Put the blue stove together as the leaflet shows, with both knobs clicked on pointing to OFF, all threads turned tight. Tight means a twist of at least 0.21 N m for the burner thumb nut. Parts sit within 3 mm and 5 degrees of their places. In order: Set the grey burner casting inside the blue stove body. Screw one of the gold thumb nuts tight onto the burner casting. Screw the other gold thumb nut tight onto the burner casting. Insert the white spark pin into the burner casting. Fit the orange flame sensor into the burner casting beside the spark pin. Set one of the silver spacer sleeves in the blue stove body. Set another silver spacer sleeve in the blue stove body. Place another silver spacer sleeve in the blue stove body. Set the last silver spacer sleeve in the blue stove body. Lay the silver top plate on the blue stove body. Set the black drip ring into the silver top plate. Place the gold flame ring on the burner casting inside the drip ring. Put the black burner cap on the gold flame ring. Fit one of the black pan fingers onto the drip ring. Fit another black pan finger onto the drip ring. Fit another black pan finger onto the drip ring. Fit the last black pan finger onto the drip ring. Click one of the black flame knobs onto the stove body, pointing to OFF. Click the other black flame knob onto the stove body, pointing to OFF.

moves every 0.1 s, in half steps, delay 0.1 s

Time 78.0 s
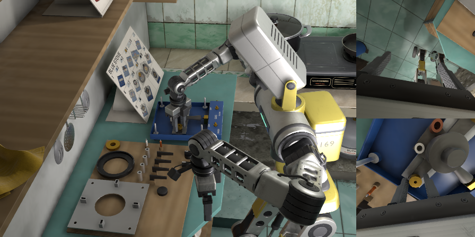C538 R482826654499600500561500579036e544746681 L500759484500600500490500600110e552707434

R500500500500388500500
R500500500500388500500
R500500500500388500500
R500500500499388502500
R500498500499388502500
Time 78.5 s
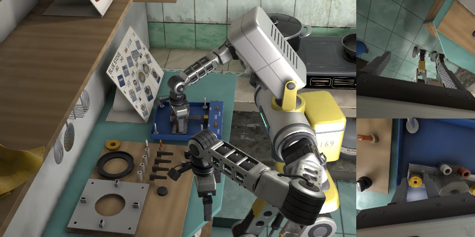C538 R482826654500600499452501588036e544746681 L500759484500600500490500600110e552707434

R500498500502388501500
R500500500502388501500
R498500499500388500500
R498500499500388500500
R500500500500388500500
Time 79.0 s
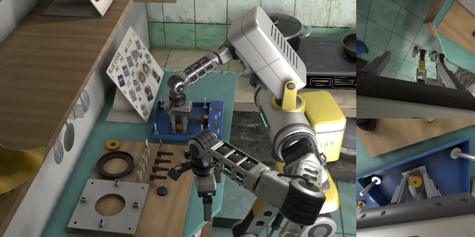C538 R482826654500600499401500512036e544746681 L500759484500600500490500600110e552707434

R500500500500388500500
R500500500500388500500
R500500500500386500500
R500500500500386500500
R500500500500388500500
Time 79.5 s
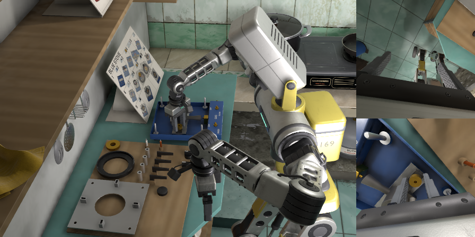C538 R482826654501600499441500419036e544747681 L500759484500600500490500600110e552707434

R500498500500396500500
R500498500500434500500
hold
hold
hold
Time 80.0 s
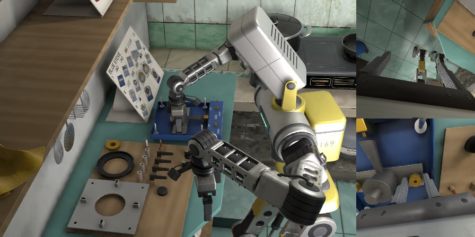C538 R482825654501600500498500400036e544747681 L500759484500600500490500600110e552707434

R500500500500500500483
hold
hold
hold
R501500498500526500493
R500500500500570500500
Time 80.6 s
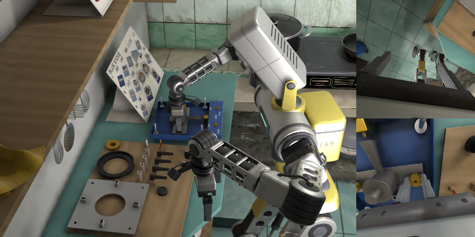C538 R482825654501600500495500400025e544747681 L500759484500600500490500600110e552707434

R500500500500600500500
R500500500500612500500
R500500500500612500500
R501500498500612500500
R501502498500612500500
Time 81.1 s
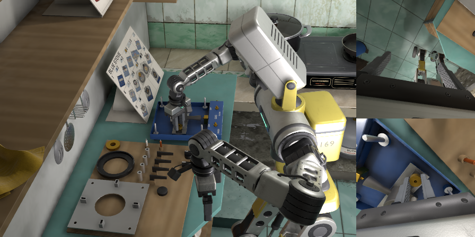C538 R482825654501600499422500437025e544747681 L500759484500600500490500600110e552707434

R501502498500612500500
R500502500498612499500
R500502500498614499500
R500502500500614500500
R500502500500612500500
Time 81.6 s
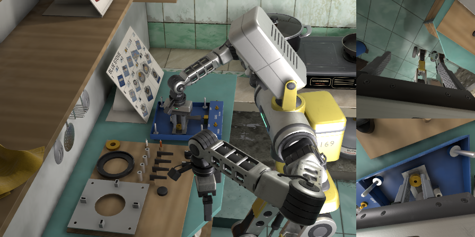C538 R482825654500600499412500547025e545746681 L500759484500600500490500600110e552707434

R500502500498612499500
R500502500498612499500
R500502500498612499500
R500502500498614499500
R500502500498614499500
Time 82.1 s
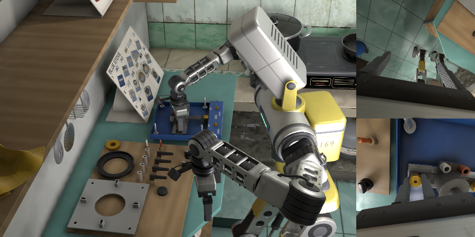C538 R482825654499600500486500599025e545746681 L500759484500600500490500600110e552707434

R500502500498612499500
R500502500498612499500
R500502500498612499500
R500502500497612501500
R500502500497612501500
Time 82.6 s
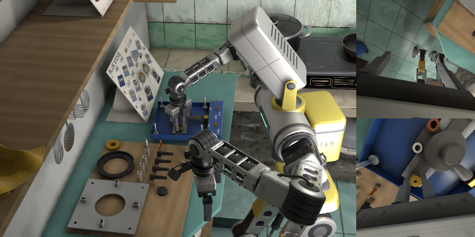C538 R482825654500600501580500560025e545747681 L500759484500600500490500600110e552707434

R500502500498614499500
R500502500500614500500
R500502500500612500500
R500502500498612499500
R500502500500588500500
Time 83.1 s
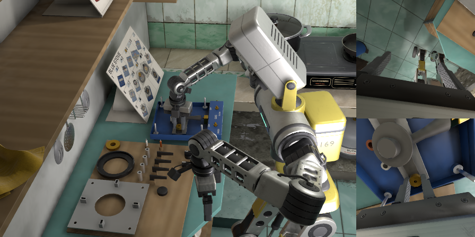C538 R482826654500600501592500460025e545748681 L500759484500600500490500600110e552707434

R500502500500542500500
hold
hold
R500502500500500500511
hold
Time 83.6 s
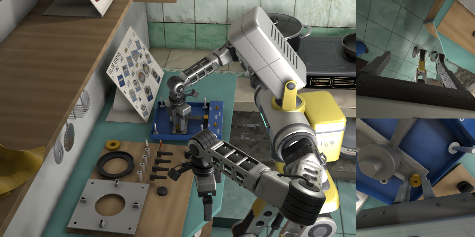C538 R482826654501600501569500427025e544748681 L500759484500600500490500600110e552707434

hold
hold
R500498500499492502500
R500498500499452502500
R500500500500410500500e497492501
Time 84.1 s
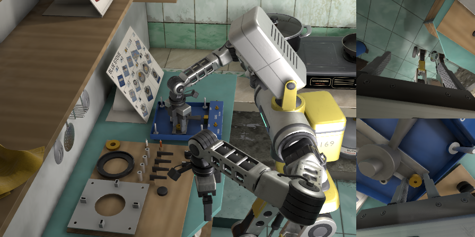C538 R482826654500600500573500432036e545748681 L500759484500600500490500600110e552707434

R500500500500392500500
R500500500500388500500
R502500501500388500500
R500500500502388501500
R500500500502388501500
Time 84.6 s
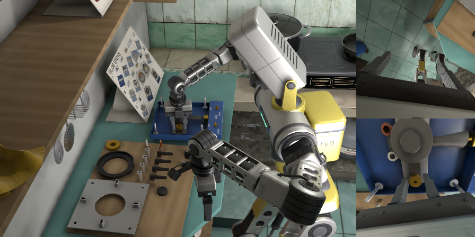C538 R482826654500600500599500516036e545747681 L500759484500600500490500600110e552706434

R500500500500388500500
R500500500500388500500
R500500500500388500500
R500500500500386500500
R500500500500386500500
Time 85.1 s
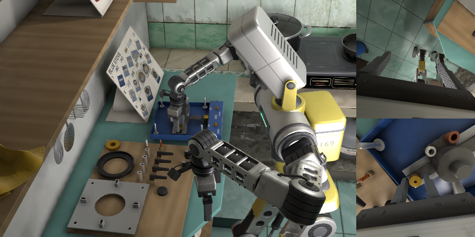C538 R482826654500600500534500594036e545747681 L500759484500600500490500600110e552706434

R500500500499388502500
R498500499500388500500
R499500502500388500500
R499500502500388500500
R500500500500388500500
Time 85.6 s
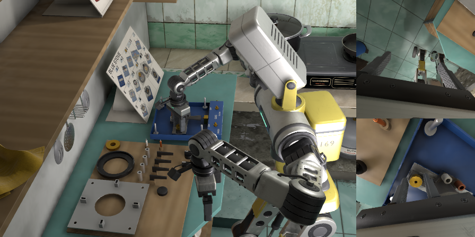C538 R482826654500600499427501569036e545747681 L500759484500600500490500600110e552706434

R499500497500388500500
R500500500500388500500
R500500500499388502500
R500500500499388502500
R500500500502388501500
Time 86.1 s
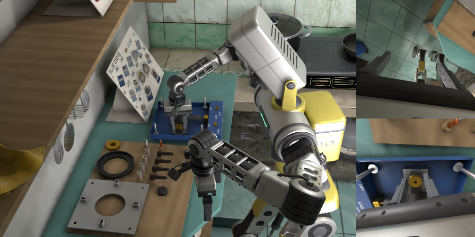C538 R482826654501600499404500470036e544747681 L500759484500600500490500600110e552706434

R500500500502388501500
R500500500500386500500
R500500500500386500500
R500500500500396500500
R500500500500436500500
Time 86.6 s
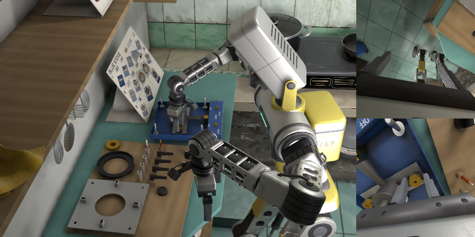C538 R482826654501600500469500405036e544747681 L500759484500600500490500600110e552706434

R500500500500476500500
hold
hold
R500500500500502500483
hold
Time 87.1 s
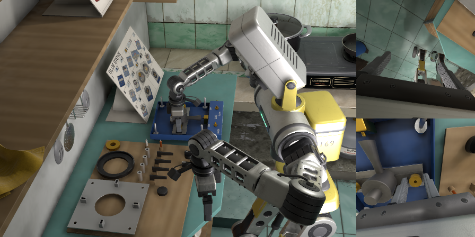C538 R482826654501600500498500400036e544747681 L500759484500600500490500600110e552706434

hold
hold
R501500498500508500493
R501500498500546500500
R501500498500588500500
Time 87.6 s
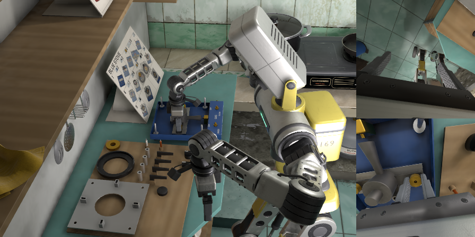C538 R482826654501600500491500400025e544747681 L500759484500600500490500600110e552706434

R501500498500608500500
R501500498500614500500
R501500498498614499500
R501500498498612499500
R501500498498612499500
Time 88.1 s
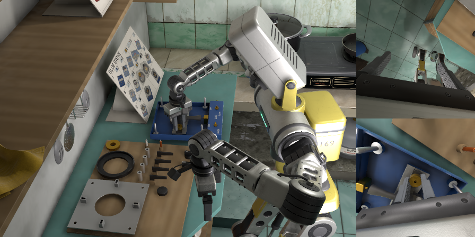C538 R482826655500600499406500465025e545747681 L500759484500600500490500600110e552706434

R501500498498612499500e497494501
R501500498498614499500
R500500500498614499500
R498500499498612499500
R498500499498612499500
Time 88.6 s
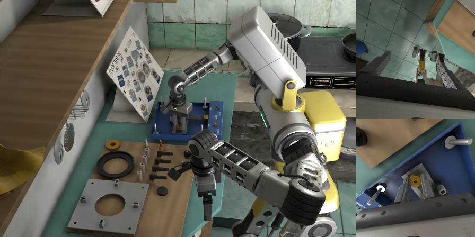C538 R482826654500600499423500564025e545747681 L500759484500600500490500600110e552706434

R498500499498612499500
R500500500498612499500
R500500500498612499500
R500500500498614499500
R498500499498614499500
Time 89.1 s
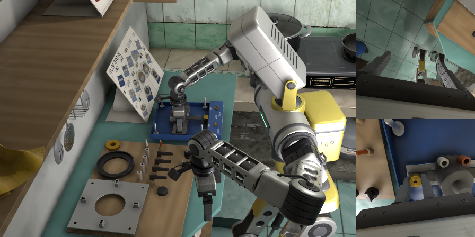C538 R482826654500600500518500598025e545747681 L500759484500600500490500600110e552706434

R498500499497612501500
R500500500497612501500
R500500500499612502500
R500502500500612500500
R500502500500614500500
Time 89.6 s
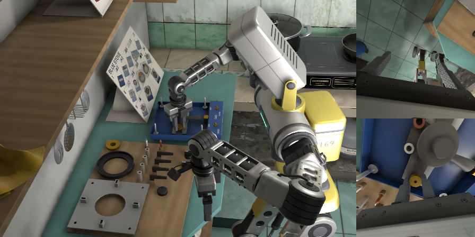C538 R482826654500600501591500542025e545747681 L500759484500600500490500600110e552706434

R500502500500614500500
R500502500499612502500
R500502500499612502500
R500502500500604500500
R500502500500566500500
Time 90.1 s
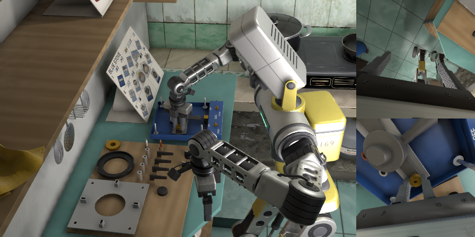C538 R482826654501600501582500442025e544748681 L500759484500600500490500600110e552706434

hold
hold
hold
R500502500500500500511
hold
R500500500
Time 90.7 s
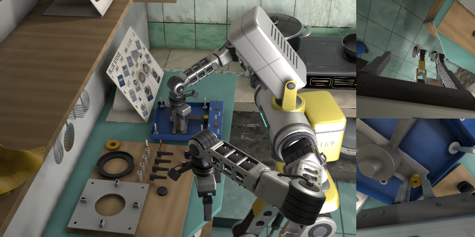C538 R482826654501600501569500427034e544748681 L500759484500600500490500600110e552706434

hold
R500498500499474502500
R500500500499428502500
R500500500500398500500
R500500500500390500500
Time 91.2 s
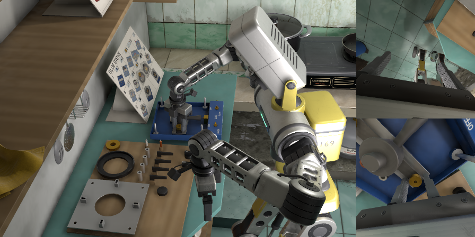C538 R482826654500600500584500446036e545748681 L500759484500600500490500600110e552706434

R500500500500388500500
R502500501502388501500
R502500501502388501500
R500500500500388500500
R500500500500388500500
